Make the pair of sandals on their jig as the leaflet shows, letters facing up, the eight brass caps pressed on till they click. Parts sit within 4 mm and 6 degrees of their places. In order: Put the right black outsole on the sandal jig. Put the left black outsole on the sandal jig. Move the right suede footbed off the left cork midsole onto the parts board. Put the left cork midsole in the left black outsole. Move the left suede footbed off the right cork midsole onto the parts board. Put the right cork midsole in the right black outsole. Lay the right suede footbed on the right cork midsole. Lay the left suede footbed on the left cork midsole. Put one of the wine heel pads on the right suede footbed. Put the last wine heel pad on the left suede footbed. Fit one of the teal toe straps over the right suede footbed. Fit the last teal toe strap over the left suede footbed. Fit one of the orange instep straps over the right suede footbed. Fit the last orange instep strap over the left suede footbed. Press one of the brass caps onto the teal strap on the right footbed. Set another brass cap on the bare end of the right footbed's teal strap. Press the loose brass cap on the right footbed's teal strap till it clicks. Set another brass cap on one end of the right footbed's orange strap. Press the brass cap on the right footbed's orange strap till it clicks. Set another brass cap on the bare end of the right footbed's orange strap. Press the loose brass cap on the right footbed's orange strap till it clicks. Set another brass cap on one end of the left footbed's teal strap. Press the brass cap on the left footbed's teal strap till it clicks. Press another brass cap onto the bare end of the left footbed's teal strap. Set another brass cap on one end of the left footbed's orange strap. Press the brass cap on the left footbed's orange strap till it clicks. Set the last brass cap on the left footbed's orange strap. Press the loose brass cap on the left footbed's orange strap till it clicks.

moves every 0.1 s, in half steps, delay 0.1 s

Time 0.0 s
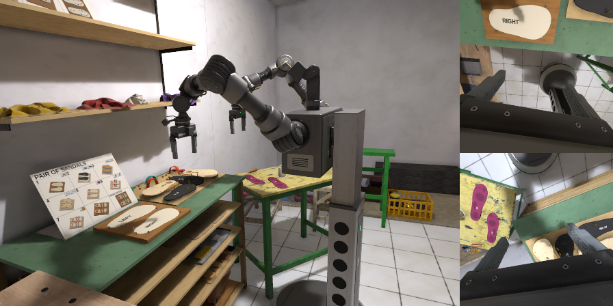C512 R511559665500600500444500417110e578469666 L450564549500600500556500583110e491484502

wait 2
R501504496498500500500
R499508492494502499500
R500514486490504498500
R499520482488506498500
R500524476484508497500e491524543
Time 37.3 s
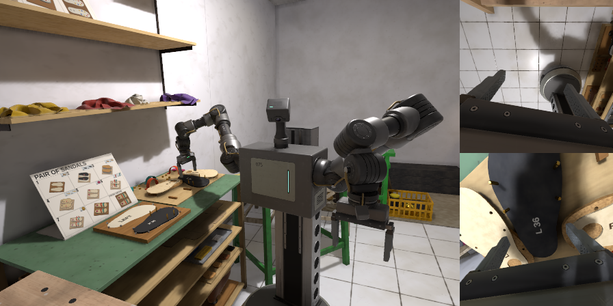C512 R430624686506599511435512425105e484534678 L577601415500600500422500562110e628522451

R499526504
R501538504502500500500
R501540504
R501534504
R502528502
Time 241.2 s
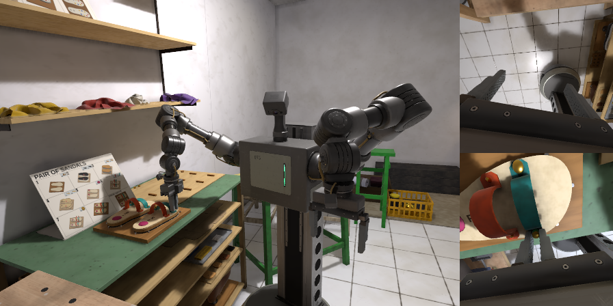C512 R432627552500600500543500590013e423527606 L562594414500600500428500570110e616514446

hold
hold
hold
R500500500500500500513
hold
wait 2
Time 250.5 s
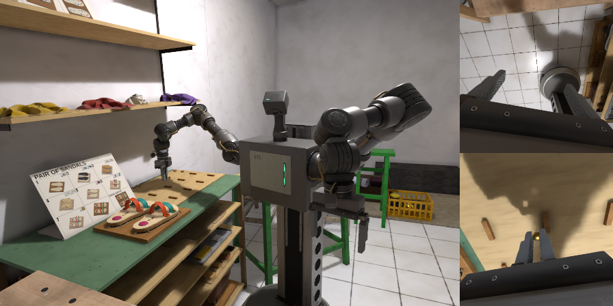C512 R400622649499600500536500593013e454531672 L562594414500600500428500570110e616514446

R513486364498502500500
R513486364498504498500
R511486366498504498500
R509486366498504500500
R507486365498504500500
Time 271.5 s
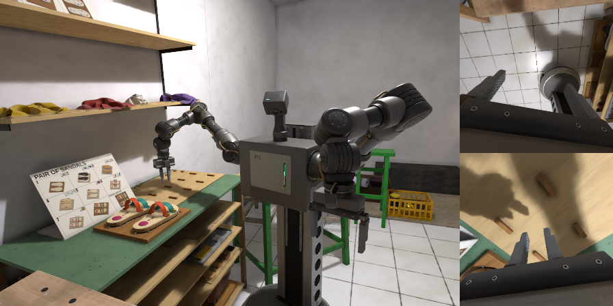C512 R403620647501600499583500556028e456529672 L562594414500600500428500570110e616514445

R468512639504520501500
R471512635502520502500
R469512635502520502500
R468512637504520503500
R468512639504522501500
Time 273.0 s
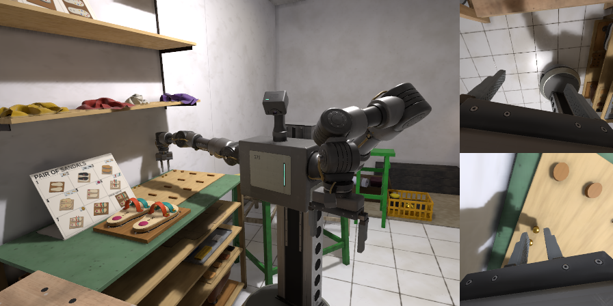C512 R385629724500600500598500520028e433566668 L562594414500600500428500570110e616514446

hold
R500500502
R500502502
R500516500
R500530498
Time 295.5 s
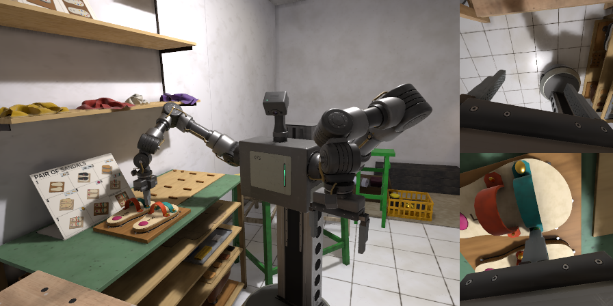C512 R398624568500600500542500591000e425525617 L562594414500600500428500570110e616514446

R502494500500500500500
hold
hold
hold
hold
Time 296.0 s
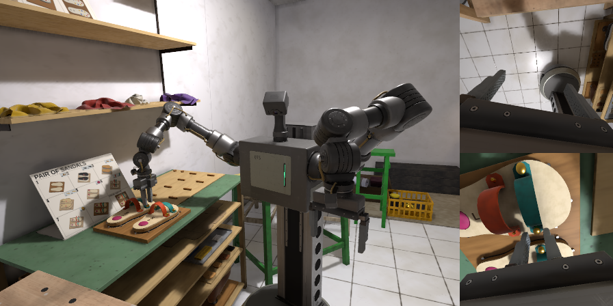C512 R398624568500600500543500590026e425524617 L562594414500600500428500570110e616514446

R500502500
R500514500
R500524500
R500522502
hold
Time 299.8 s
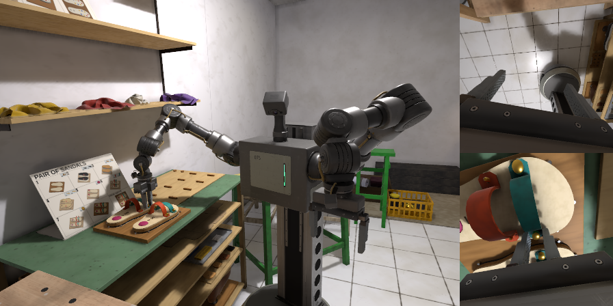C512 R398628568500600500543500590026e424527617 L562594414500600500428500570110e616514446

hold
R500486498
R502476498
R502478498
R502488500
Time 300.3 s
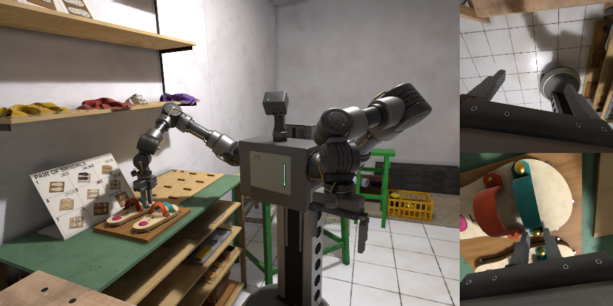C512 R398624568500600500543500590026e425525617 L562594414500600500428500570110e616514446

hold
hold
R500500500500500500474
hold
hold
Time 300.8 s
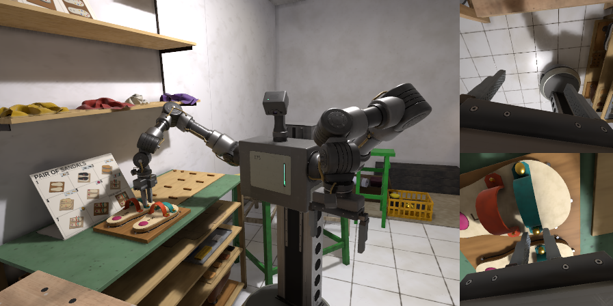C512 R398624568500600500543500590010e425524617 L562594414500600500428500570110e616514446

hold
R500502500
R500506500
R500512500
R500510500
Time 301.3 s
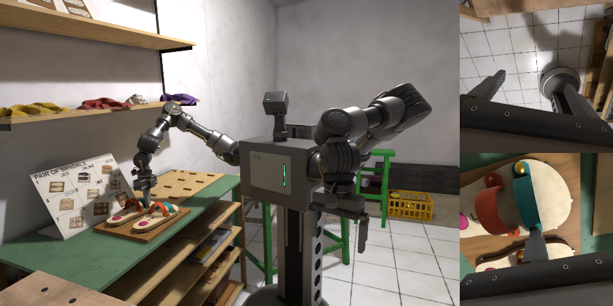C512 R398625568500600500543500590000e425525617 L562594414500600500428500570110e616514446

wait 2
R500512500
R500518500
R500526500
R500532500
R500534502
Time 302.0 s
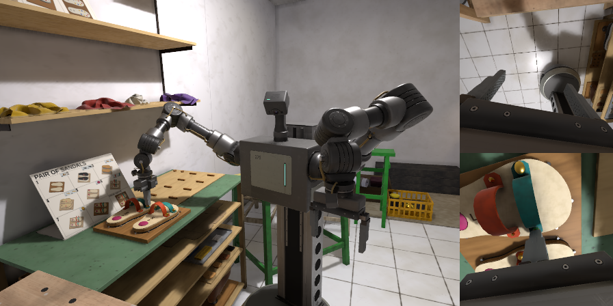C512 R398625568498600500543500590000e424525617 L563594414500600500428500570110e616514446

hold
hold
R500538502
R500542502
hold
hold
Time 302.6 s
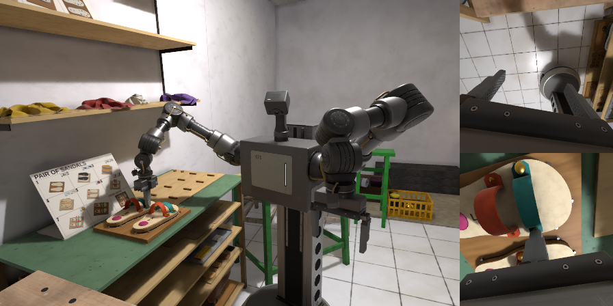C512 R398625568498600500543501590000e424525616 L563594414499600500428500570110e616514445

hold
R500538500499500492500
R500536500498500489500
R500534502498500487500
R498534502496500489500
R498534502497500491500
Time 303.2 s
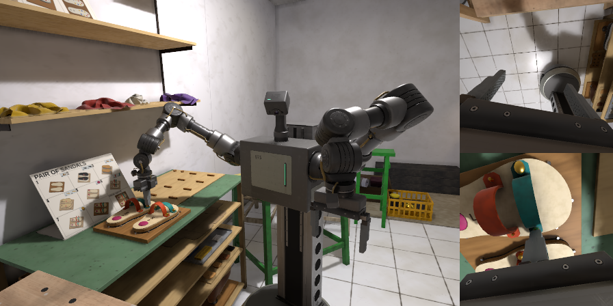C512 R398625568501600500543500590000e424526617 L563594414500600500428500570110e616514446

hold
hold
hold
R500534502505500497500
R500534502506500499500
R500534502500500500500
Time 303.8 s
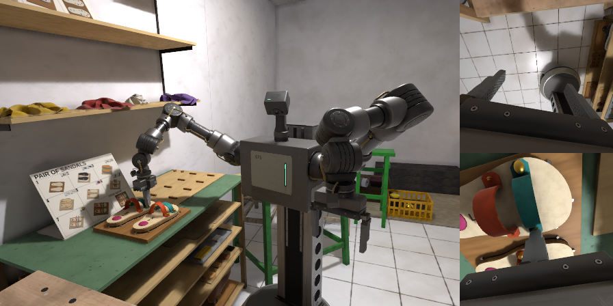C512 R398625568502600500543499590000e424526616 L563594414500600500428500570110e616514446

R500534500494500501500
hold
R500534500501500496500
hold
hold
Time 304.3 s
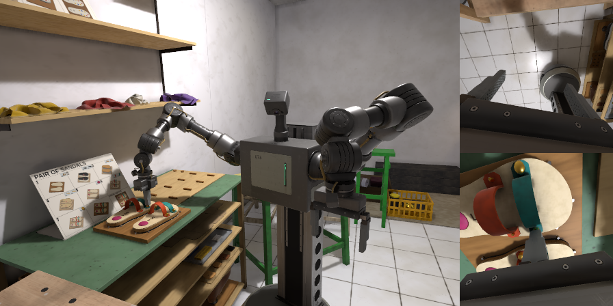C512 R398625568500600499543501590000e424526617 L563594414500600500428500570110e616514446

hold
hold
R500514502500500498500
R500496502500500500526
R500480500
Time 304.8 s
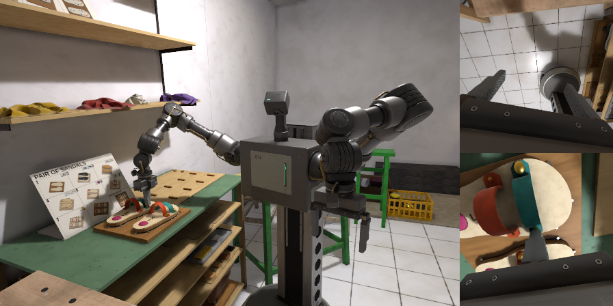C512 R398625568500600500543500590000e425525617 L562594414500600500428500570110e616514446

R502466500
R504456501
R502460500
R498474500
hold
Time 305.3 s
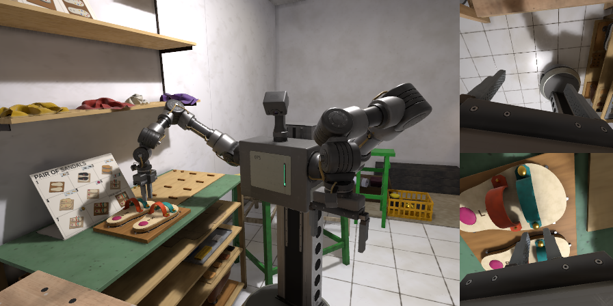C512 R398617568500600500543500590026e428521618 L562594414500600500428500570110e616514446

hold
hold
R502500500
hold
hold
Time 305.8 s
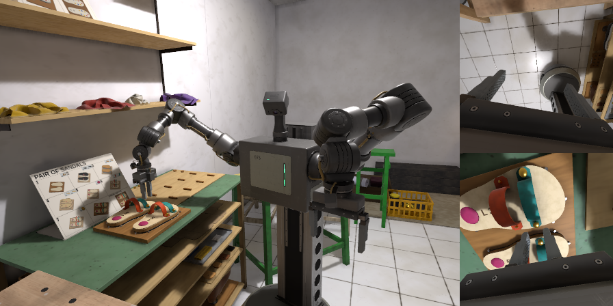C512 R398616568500600500543500590026e428520618 L562594414500600500428500570110e616514446

R500502500
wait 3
R503498527502506500503
R504494560504512501500
R504498594504520501500
R501504614506524503500
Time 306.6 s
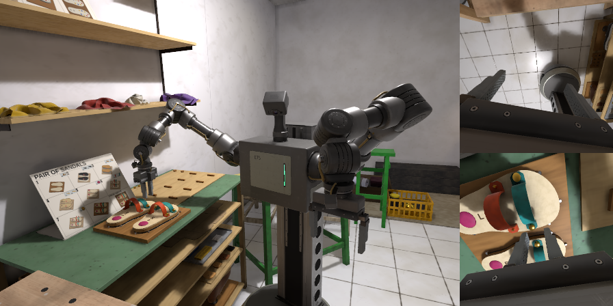C512 R399616578499600501549499587029e430521626 L562594414500600500428500570110e616514446

R494512627506526503500e516528596
R485514631508526503500e517534592
R477518632508528501500
R469518631508528503500e522520563
R461518629508528503500e522508546
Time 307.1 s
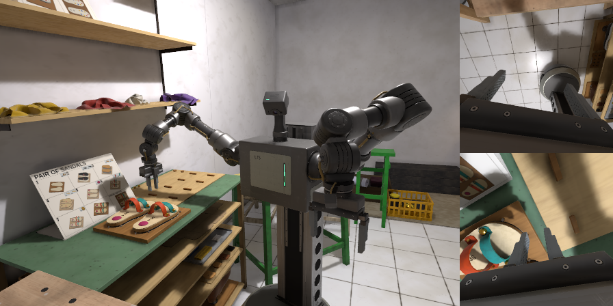C512 R395619606498600506566497575029e434528648 L562594414500600500428500570110e616514446

R454516624507528505500e518508536
R446516623507528505500
R436518621509528506500
R429516618509528506500
R423516615509530508500
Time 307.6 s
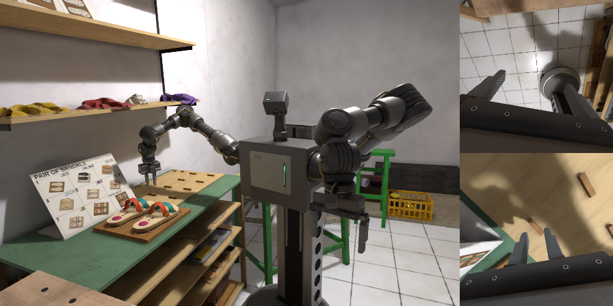C512 R383623636497599512582496557029e436532654 L562594414500600500428500570110e616514446

R418516610507530507500
R417516605507528507500
R416514599507526507500
R420514590507524507500
R433510572505518507500
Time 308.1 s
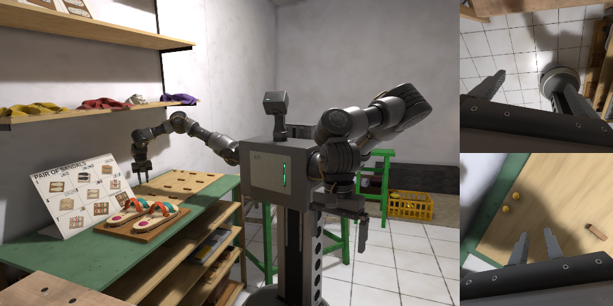C512 R362628663496598518594498534029e425542647 L562594414500600500428500570110e616514446

R448508556505514507500
R470504531
R488500512
hold
hold
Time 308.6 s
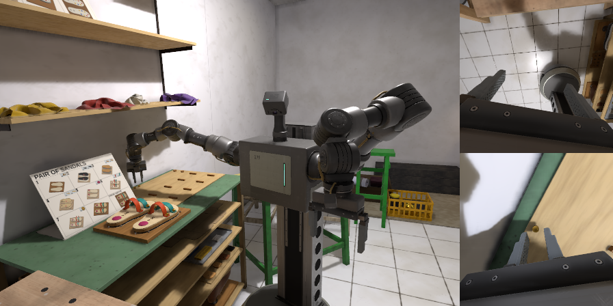C512 R355629671494598520596500528029e421548642 L562594414500600500428500570110e616514446

hold
hold
hold
R498500500
hold
hold
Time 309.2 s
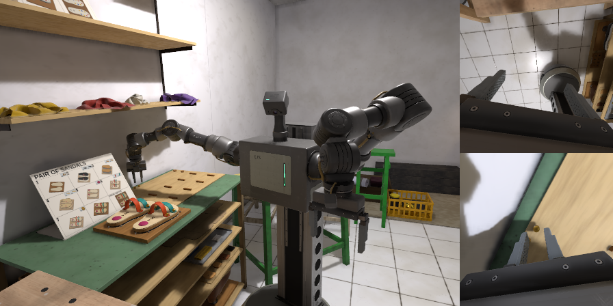C512 R354629670494598520596500528029e420548641 L562594414500600500428500570110e616514446

hold
R499516504
R499532506500502500500
R499540508
R497536508
R497522504
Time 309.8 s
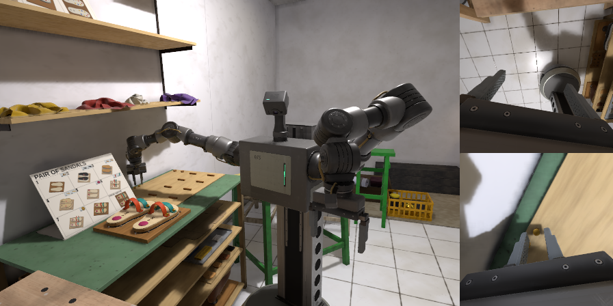C512 R354634672495598520596500527029e419553642 L562594414500600500428500570110e616514446

hold
R500502500500500500471
hold
hold
hold
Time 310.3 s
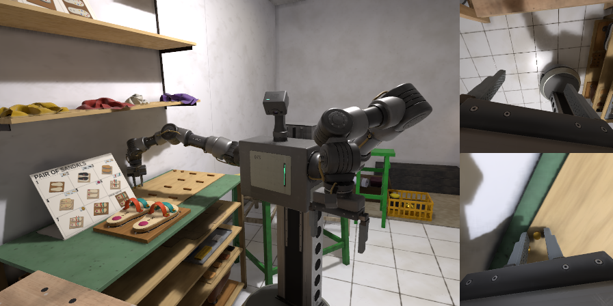C512 R354636672494598520596500528017e419553642 L562594414500600500428500570110e616514446

hold
hold
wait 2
R509476493500498500500
R520452481500496500500
R538444456500490500500
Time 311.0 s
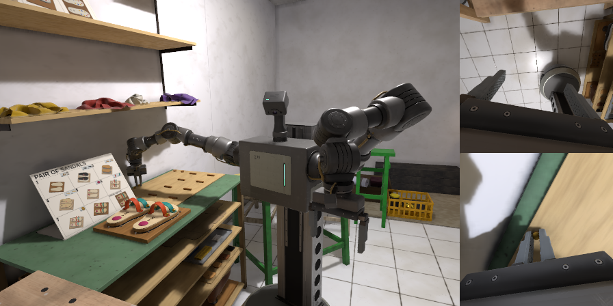C512 R355632670494598520596500529013e421549643 L562594414500600500428500570110e616514446

R558456435500484500500
R571468417500476500500
R577474406500474500500
R579478396500472498500
R578478392500472498500
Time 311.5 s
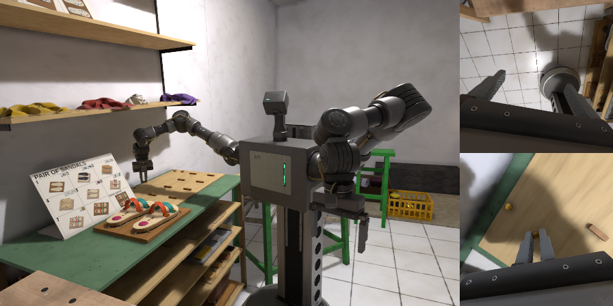C512 R372624651490598519589501546013e434536655 L562594414500600500428500570110e616514446

R571478384498472498500e523460496
R561478381498472498500
R548478376498472498500
R534480372498472498500
R517480365498472498500
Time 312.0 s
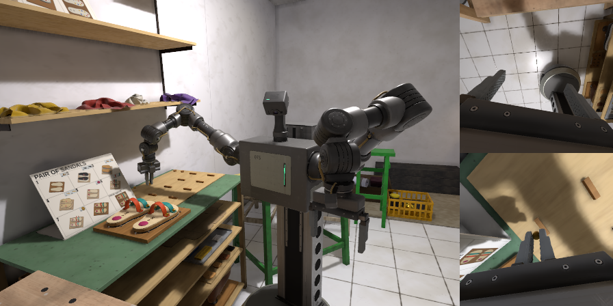C512 R385618622486598516575500566013e436527650 L562594414500600500428500570110e616514446

R501480364500472498500
R485480363500472500500
R473480365498472500500
R459480371498472500500
R448482375498472500500e469506397
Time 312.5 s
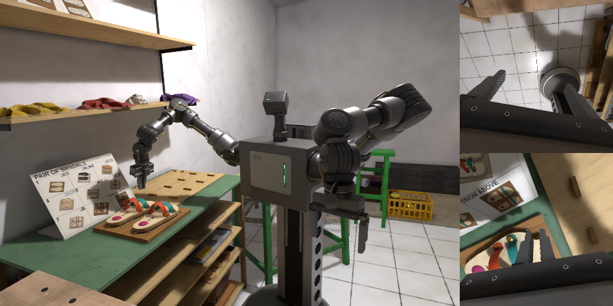C512 R381613590483598513558500582013e430519624 L562594414500600500428500570110e616514446

R442494387498474500500e461530410
R442514401498476500500e459544420
R457536434498482500500e463548445
R476554465e470546473
R492546490e481532495
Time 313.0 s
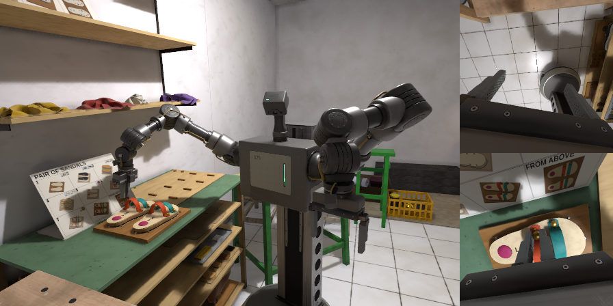C512 R370617569481598509543500590013e422528607 L562594414500600500428500570110e616514446

Re490516500
hold
R502500500
hold
hold
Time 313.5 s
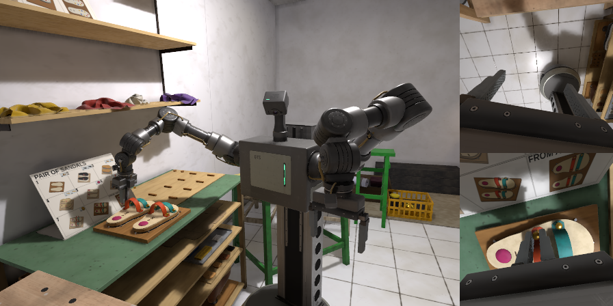C512 R370620569481598509543500590013e421530608 L562594414500600500428500570110e616514446

R500508502
R502516500
R502522500
R500522500
R500520500
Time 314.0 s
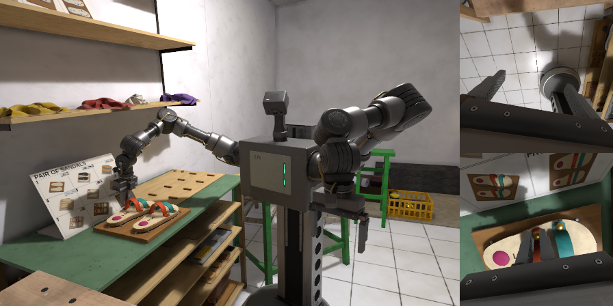C512 R370624569481598509543500590013e420532608 L562594414500600500428500570110e616514446

R500516500
R500516500
R500514500
R500510500
hold
